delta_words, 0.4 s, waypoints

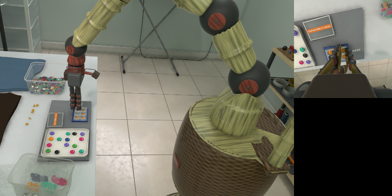R -208 736 943, -1 100 0, -1 0 100, 11. Base. Camera 1527, 8 57 82, 99 -14 0

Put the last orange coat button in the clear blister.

R left 41 up 12 near 155 tipaway 0 close 1 B500500500
